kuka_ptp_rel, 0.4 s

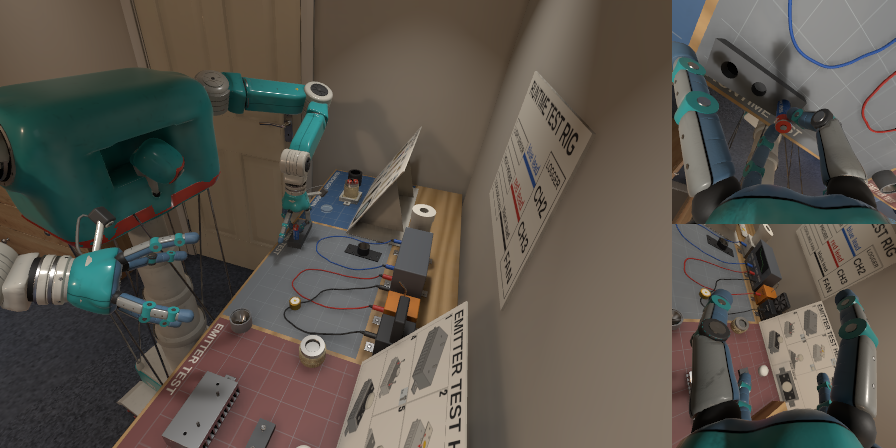R joints 25 76 -21 127 86 -30 80, 465 -223 312, 60 72 -34, 79 -60 12, 126, tips 0 -73 123, 72 0 123, 0 72 123, -72 0 123. L joints 62 66 -82 126 -109 73 82, 334 257 67, -1 0 -100, 99 11 -1, 15, tips 0 14 124, 96 0 109, 0 -15 124, -96 0 109. Torso joints 532. Base. Camera 804 -423 664, -36 73 -58, 88 47 5

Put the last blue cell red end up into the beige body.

L: PTP_REL {A1 0.50, A2 0.42, A3 0.41, A4 0.45, A5 0.78, A6 0.40, A7 -0.05}
L: GRIP(0.3)
L: SET_thumb({thumb_x 0.0, thumb_y -8.9, thumb_z -6.4})
L: SET_index({index_x -7.0, index_y 0.0, index_z 5.6})
L: SET_middle({middle_x 0.0, middle_y 13.6, middle_z -9.2})
L: SET_ring({ring_x 5.3, ring_y 0.0, ring_z 4.2})
